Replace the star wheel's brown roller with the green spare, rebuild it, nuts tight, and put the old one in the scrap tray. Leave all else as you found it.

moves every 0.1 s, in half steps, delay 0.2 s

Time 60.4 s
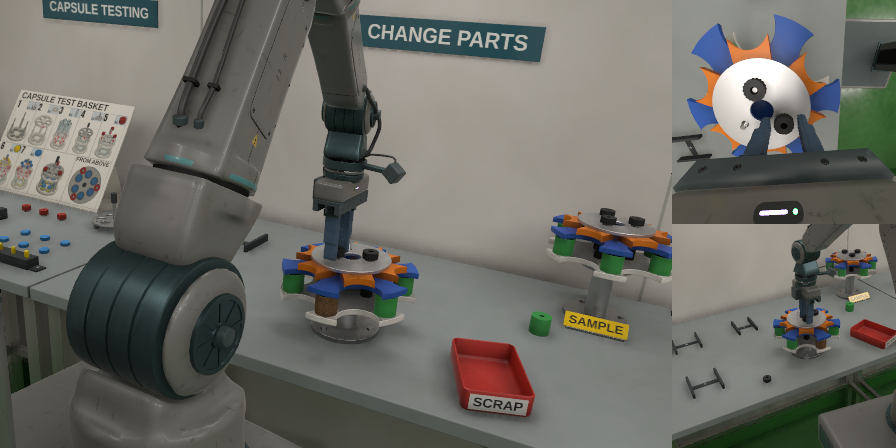C517 R508583470500600500438500422036e489474401

R500500500500614500500
R500500500500572500500
R500500500500528500500
hold
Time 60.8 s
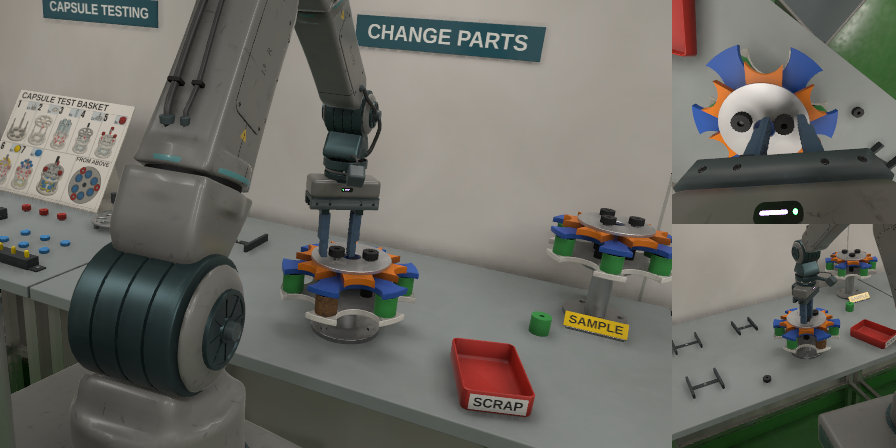C517 R508583470500600500401500485036e484474402

hold
R500500500500498500464
hold
hold
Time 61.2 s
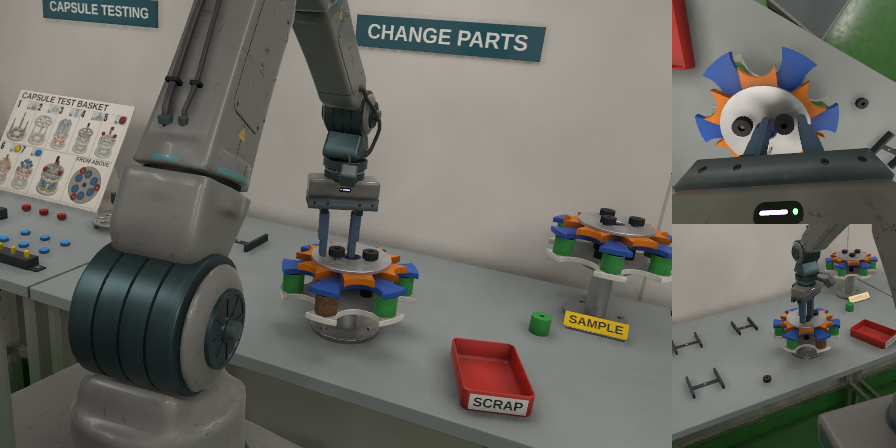C517 R508583470500600500401500488026e483474402

hold
R500500500500492500500
R500500500500450500500
R500500500500406500500
R500498500500384500500e530500490
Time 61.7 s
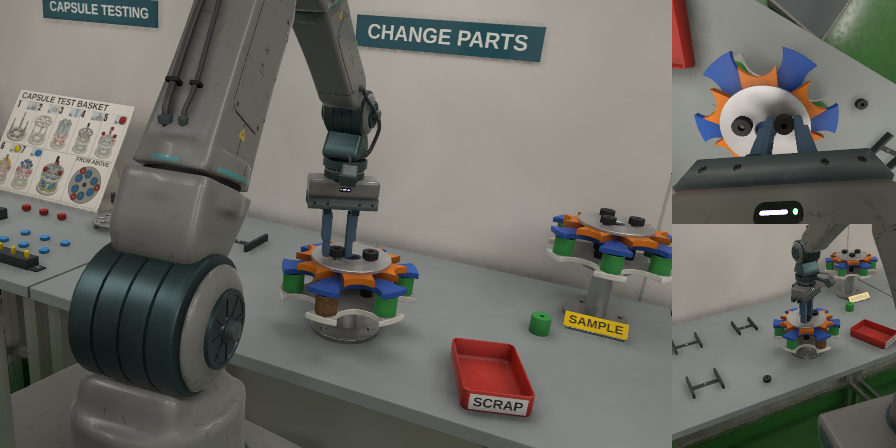C517 R508583470500600500402500481025e484474402

R500498500500378500500
R500498500502376500500
R500498500502378500500
R500498500502378500500
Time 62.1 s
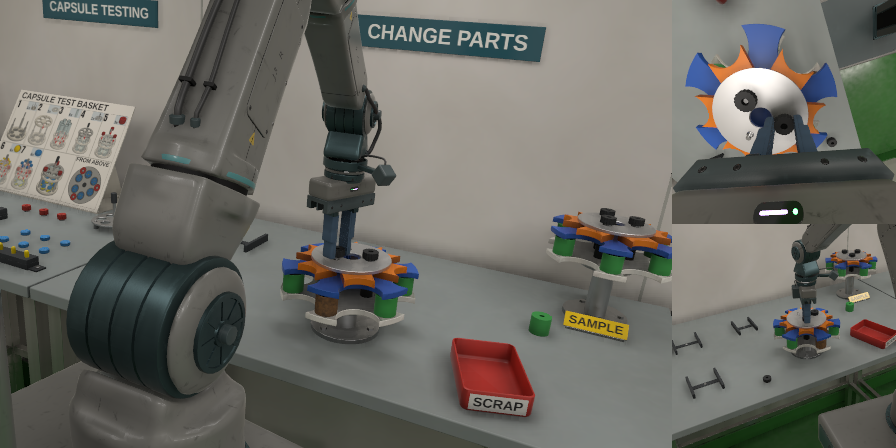C517 R508583470500600500449500414025e490475400

R500498500502378500500
R500498500502378500500
R500496500502378500500
R500496500502378500500e534506486
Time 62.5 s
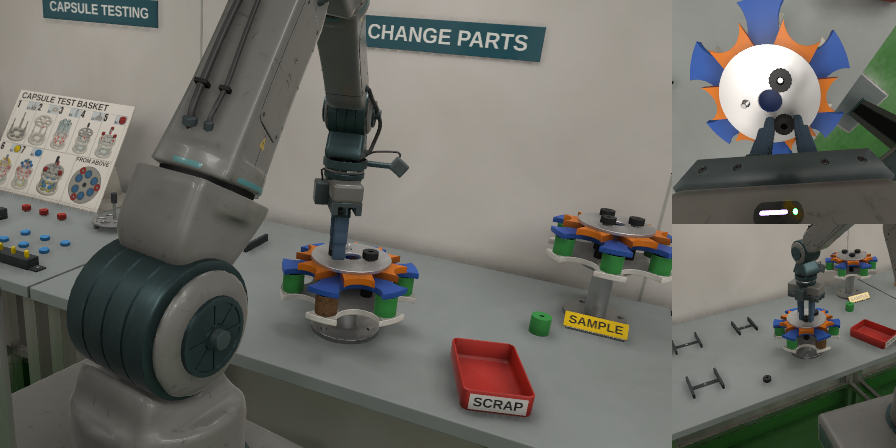C517 R508583470500600499535499406025e495475399

R500496500502378500500
R500496500502376500500
R500496500502376502500
R500496500502378502500
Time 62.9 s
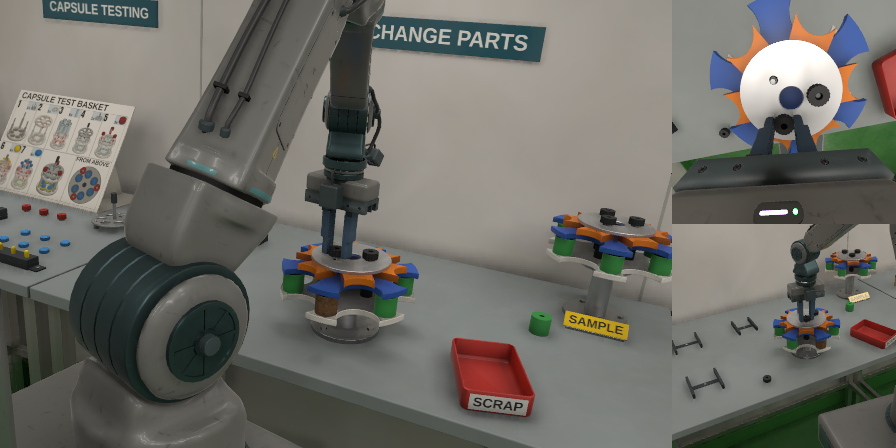C517 R508583470501600499595499469025e502477397

R500494500502378500500
R500494500502378500500e542514486
R500494500502378502500
R500494500502378500500
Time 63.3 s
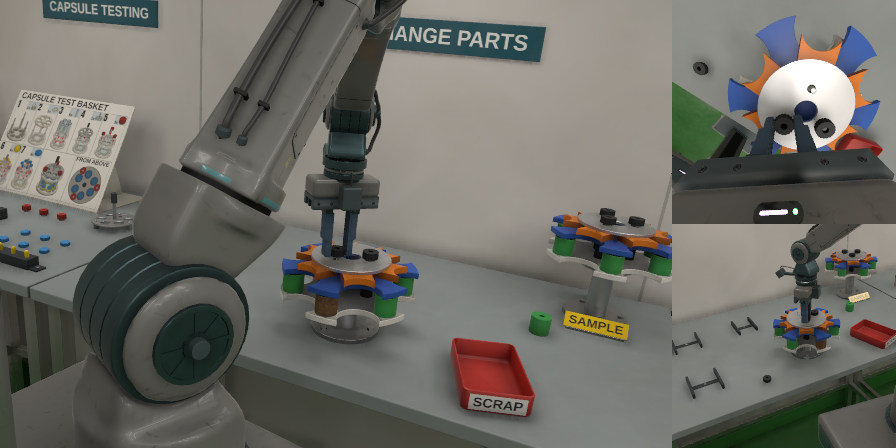C517 R508583470501600499584500555025e510479395

R500492500502378500500
R500492500502378500500
R500492500504378500500
R500492502504378500500e550530488
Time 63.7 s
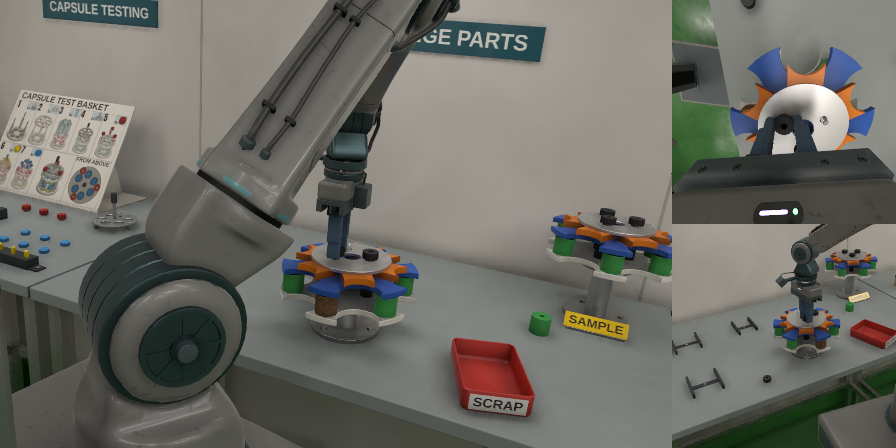C517 R508584470500600499510501600025e519484393

R502490502504386500500e548532488
R502490502504428500500e528520490
R502490502502472500510
hold
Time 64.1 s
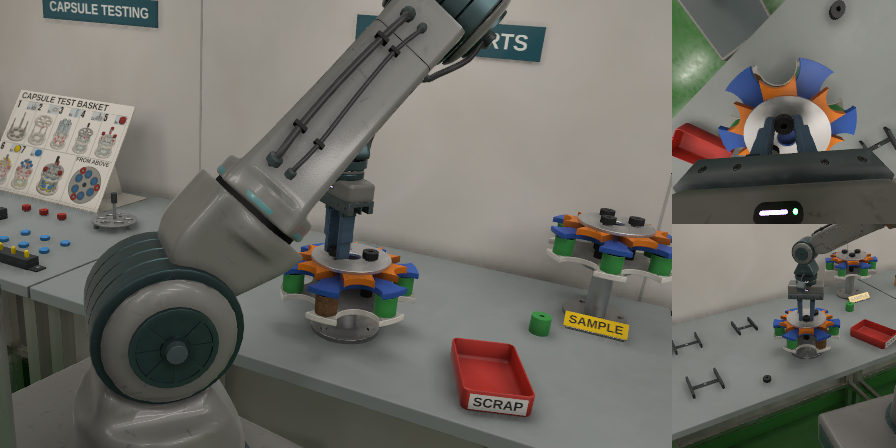C517 R508584470500600499433501574025e528490391

R500496498
hold
R500502498500510500500
R500502500500550500500
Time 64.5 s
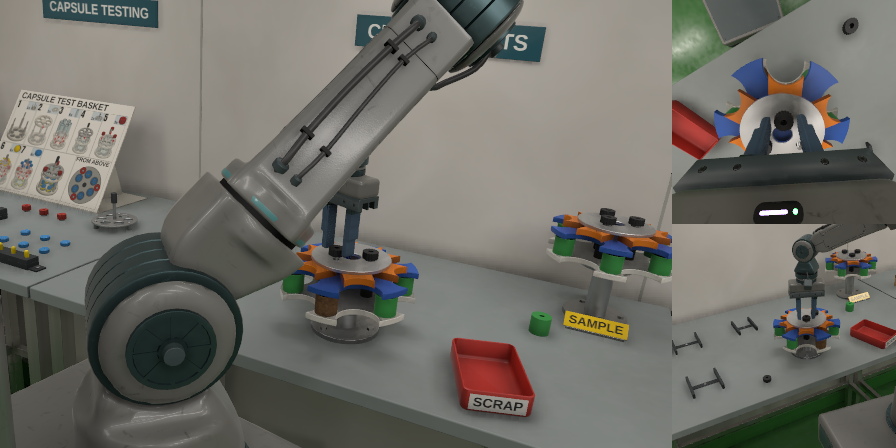C517 R508583470500600500429500570035e528490391

R498502500500594500500
R496502500500618502500
R498500500500622502500
R500500500498622502500e460476508
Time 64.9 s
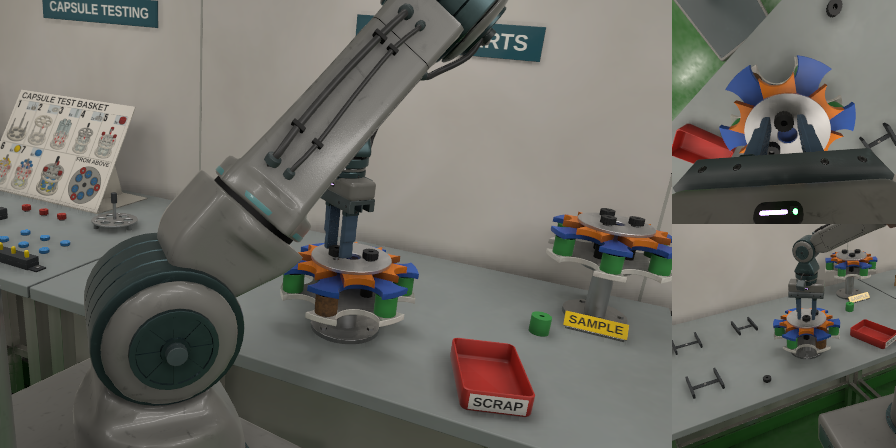C517 R508583470500600500468500595035e521485392

R500500500498622502500
R500502498498622500500
R500500498498622500500
R500500500498622500500
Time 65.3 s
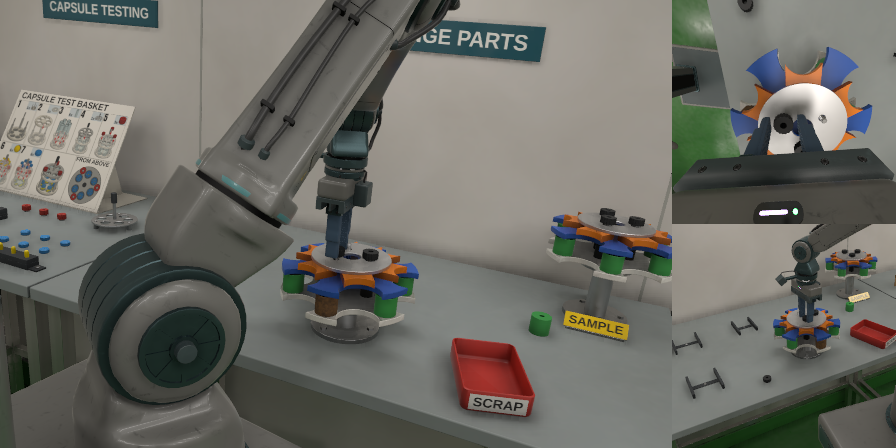C517 R508583470500600500554500584035e512480394

R500500500500622502500e468488508
R500500500500622502500
R500500498498622500500
R500500500498622500500
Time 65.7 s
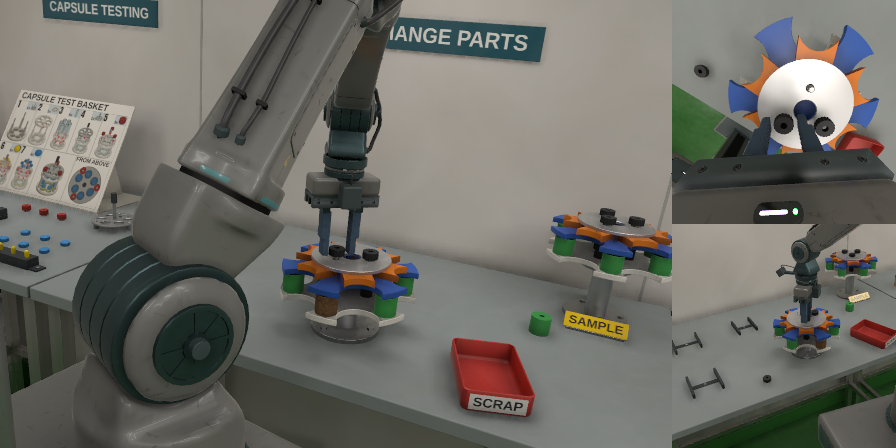C517 R508583470500600500599500511035e504477396

R500502500500622500500
R502502500500622500500
R500500500498622500500e476496508
R500500500498622500500
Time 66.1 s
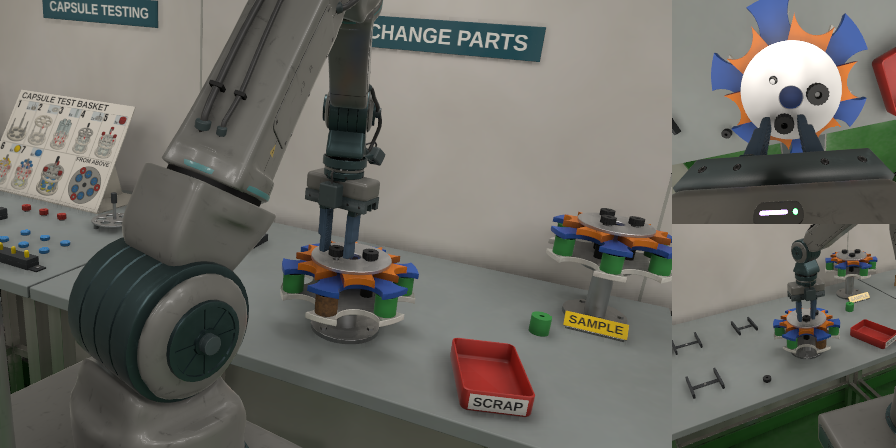C517 R508583470500600500570500429035e496475398

R500500498500622500500
R500500500500622500500
R500500500500622500500
R500500500500622500500
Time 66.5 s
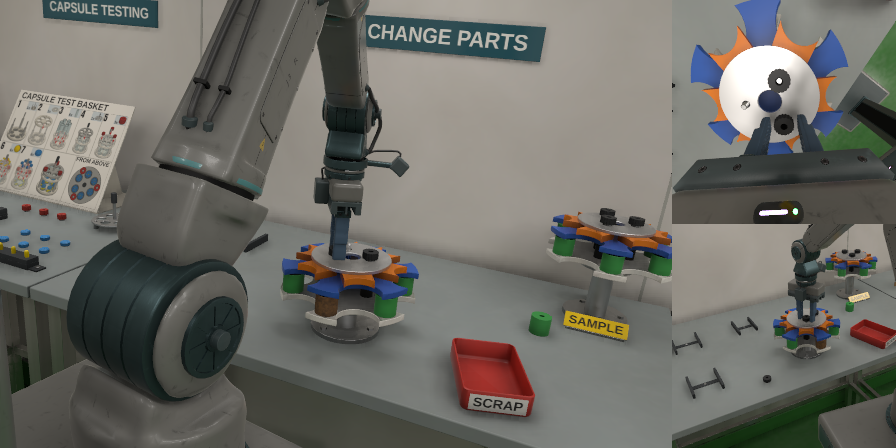C517 R508583470500600500489500401035e491475400

R500500498500622500500
R500500500500622500500e480500506
R500500500500614500500
R502500500500574500500
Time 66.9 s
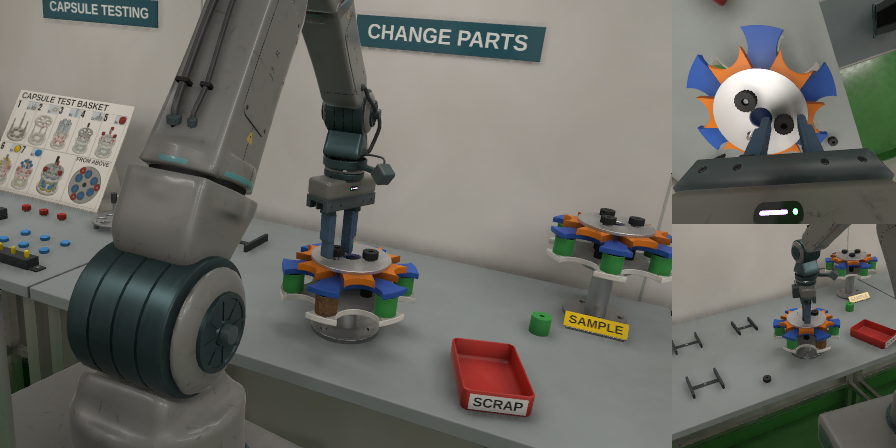C517 R508583470500600500415500447035e485474401

hold
hold
hold
R498500500500500500464
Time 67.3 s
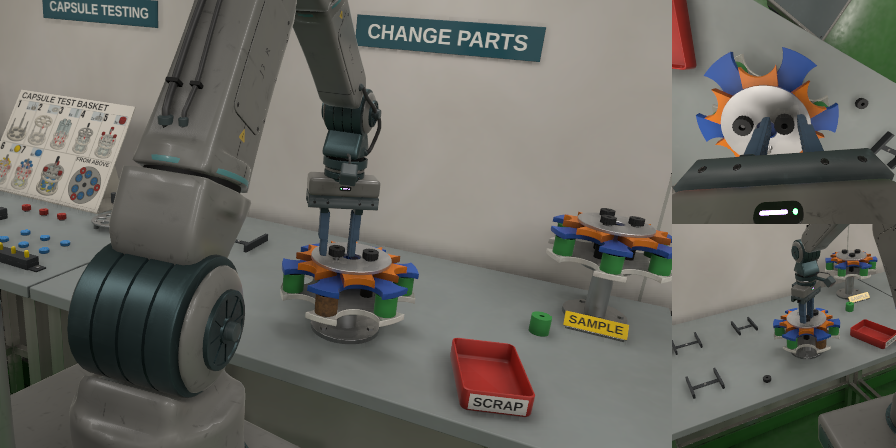C517 R508583470500600500401500488035e484474402

hold
hold
hold
R500500500500472500500
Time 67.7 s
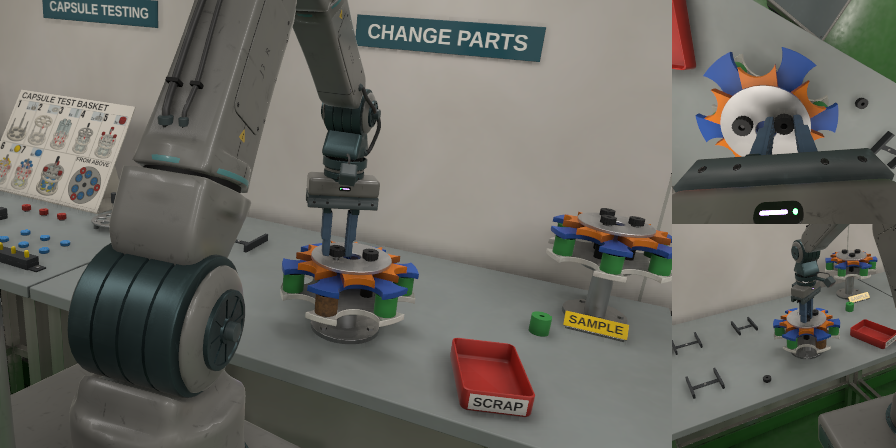C517 R508583470500600500401500488025e484474402

R500500500500426500500
R500500500500390500500
R500500500500380500500
R500500500500378500500
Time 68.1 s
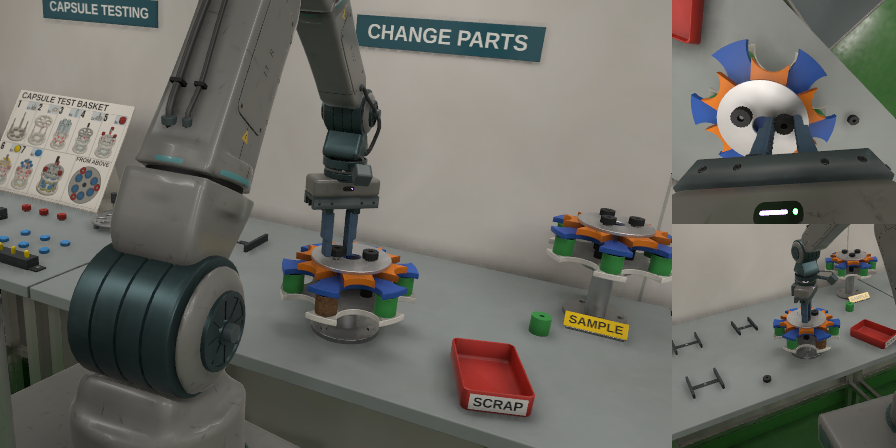C517 R508583470500600500417500445025e486474401

R500498500502378500500
R500498500502376500500e532502488
R500498500502376500500
R500498500502378500500
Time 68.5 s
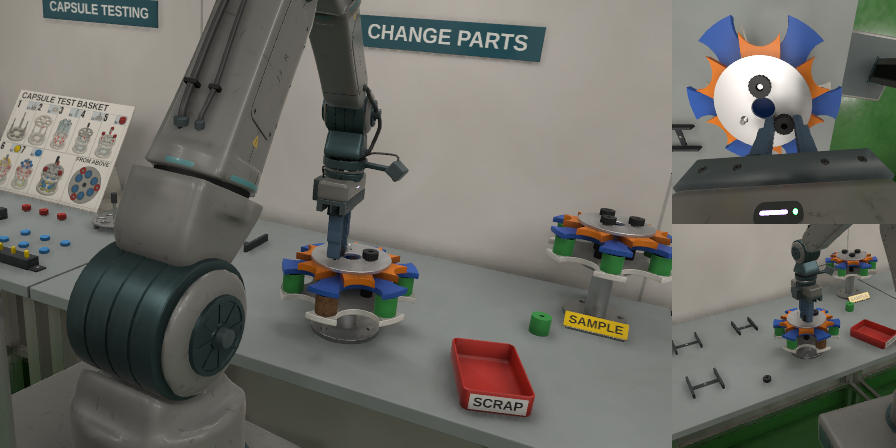C517 R508583470500600500480500402025e490475400

R500498500502378500500
R500498500502378500500
R500496500502378500500
R500496500502378500500
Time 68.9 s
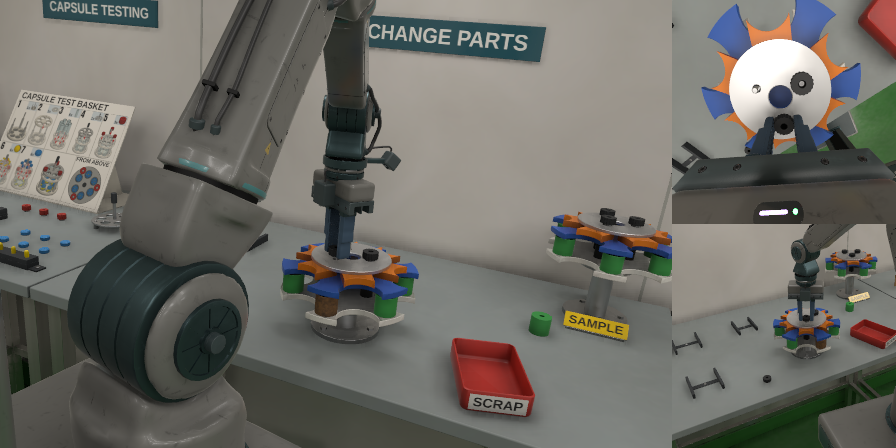C517 R508583470501600499572499431025e498476398

R500496500502378500500e538508486
R500496500502378502500
R500496500502378502500
R500494500502378500500
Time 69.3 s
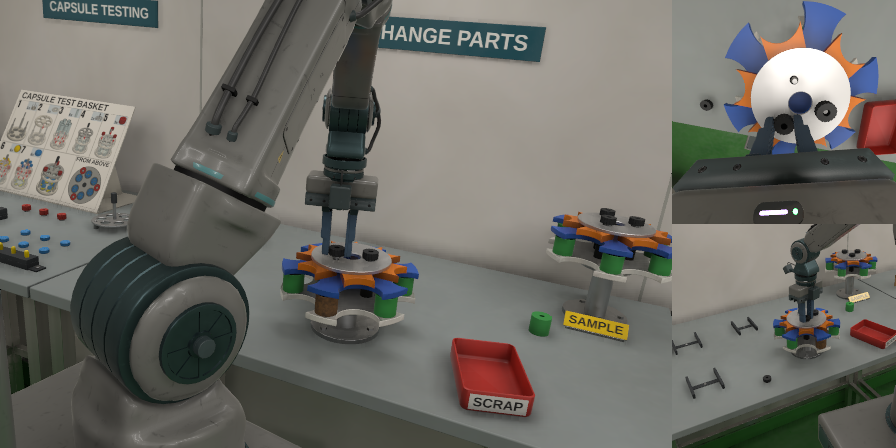C517 R508583470500600499599500513025e505478396

R500494500502378500500
R500494500502376500500
R500494500502376500500e546520486
R500500500502378500500
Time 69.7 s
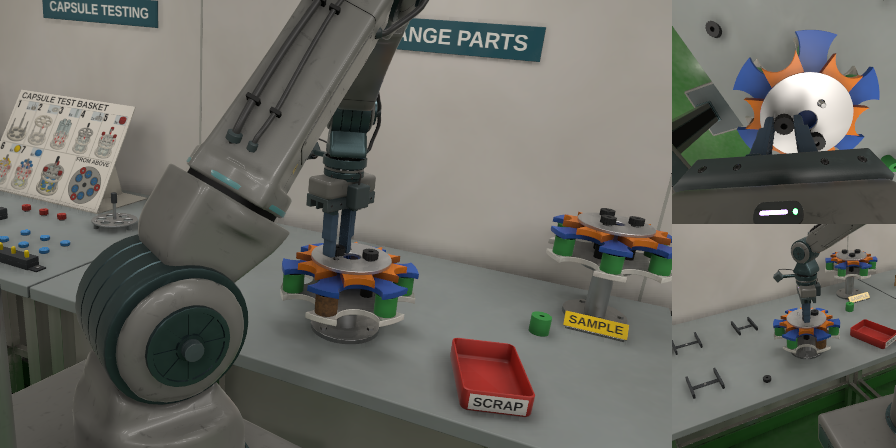C517 R508582470500600500551500586025e513480393

R502500500500380500500
R500496500502378498500
R500494500502378498500
R502494500502404498500e538526492
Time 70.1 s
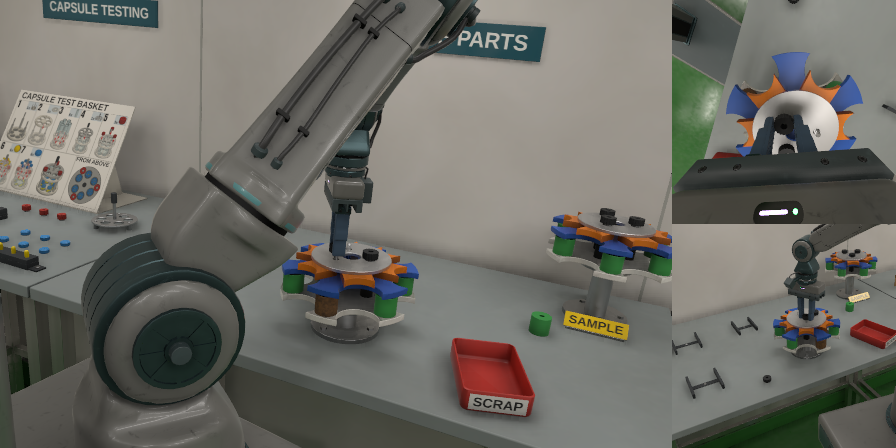C517 R508582470500600500465500594025e522486391

R500498500500452500500
hold
hold
hold
